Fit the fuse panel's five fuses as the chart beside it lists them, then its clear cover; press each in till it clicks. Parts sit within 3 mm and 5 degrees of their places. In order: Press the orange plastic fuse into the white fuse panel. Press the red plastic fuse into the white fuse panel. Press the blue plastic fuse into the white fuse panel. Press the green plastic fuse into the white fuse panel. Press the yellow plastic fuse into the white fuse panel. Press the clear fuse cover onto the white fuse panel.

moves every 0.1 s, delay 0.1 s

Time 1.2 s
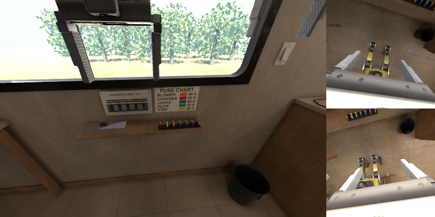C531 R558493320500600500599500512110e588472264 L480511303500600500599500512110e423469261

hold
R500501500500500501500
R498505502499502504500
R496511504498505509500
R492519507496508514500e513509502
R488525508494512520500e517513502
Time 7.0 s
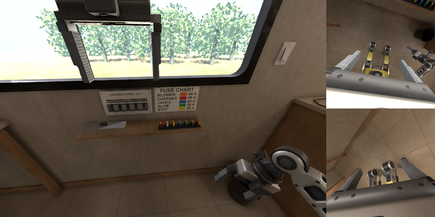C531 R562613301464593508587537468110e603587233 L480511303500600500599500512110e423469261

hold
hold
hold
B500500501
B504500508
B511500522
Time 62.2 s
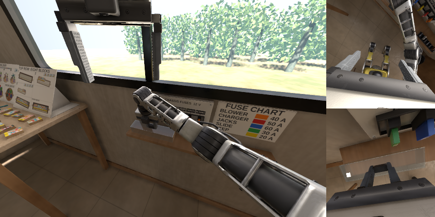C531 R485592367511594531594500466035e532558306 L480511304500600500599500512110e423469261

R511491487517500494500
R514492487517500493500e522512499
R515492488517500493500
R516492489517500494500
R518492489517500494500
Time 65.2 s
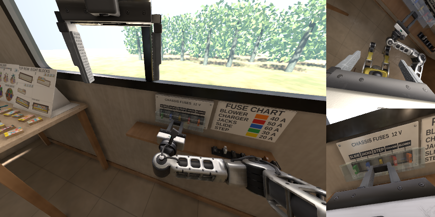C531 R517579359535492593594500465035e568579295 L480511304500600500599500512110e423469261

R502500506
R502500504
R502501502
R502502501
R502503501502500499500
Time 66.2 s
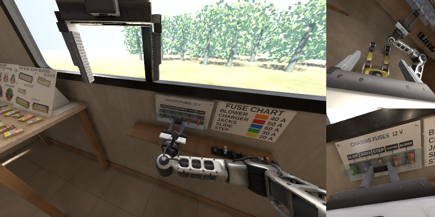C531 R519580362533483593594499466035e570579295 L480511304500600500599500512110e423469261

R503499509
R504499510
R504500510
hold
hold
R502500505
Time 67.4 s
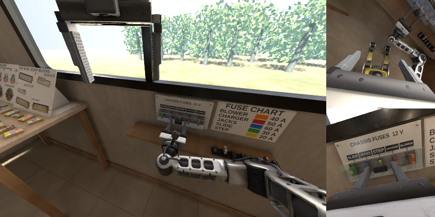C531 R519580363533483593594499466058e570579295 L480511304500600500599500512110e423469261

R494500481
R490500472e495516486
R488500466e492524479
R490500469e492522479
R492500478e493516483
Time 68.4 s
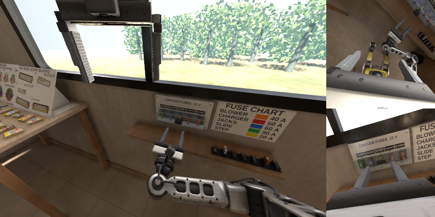C531 R513580345533483593594499466058e566590284 L480511304500600500599500512110e423469261

hold
hold
hold
hold
hold
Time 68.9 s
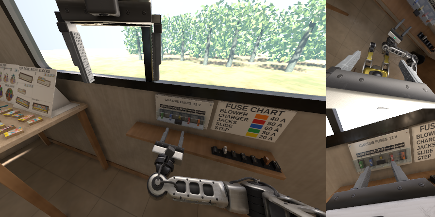C531 R513580345533483593594499466058e566590284 L480511304500600500599500512110e423469261

done
